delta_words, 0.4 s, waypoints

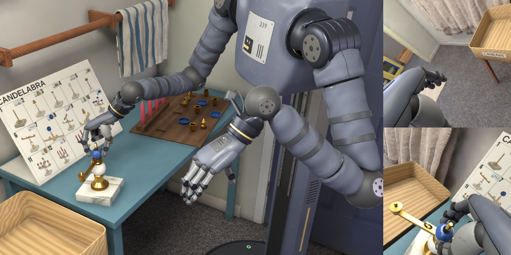R -280 722 1102, -3 94 -33, -99 0 11, 26, tips 15 25 124, 24 65 125, 6 66 126, -11 43 56, -22 42 51. L 54 570 741, 0 100 0, 92 0 40, 96, tips 15 12 123, 21 -106 124, 4 -106 125, -13 -107 122, -28 -104 102. Base. Camera 882, 1 49 87, 100 -3 0

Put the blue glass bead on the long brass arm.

R up 1 open 9t500495500i500505500m500505500r500500500l501499501 L right 0
